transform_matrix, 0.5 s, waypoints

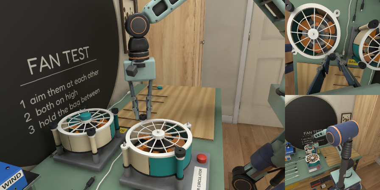R 538 214 158, 0 0 -100, 93 36 0, 25. Base. Camera 321 748 442, 35 -87 -36, -94 -35 -6
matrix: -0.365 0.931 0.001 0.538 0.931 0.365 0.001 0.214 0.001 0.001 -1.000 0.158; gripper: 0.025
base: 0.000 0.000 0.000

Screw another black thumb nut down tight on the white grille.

matrix: 0.706 0.709 0.000 0.539 0.709 -0.706 0.001 0.215 0.001 0.000 -1.000 0.158; gripper: 0.000
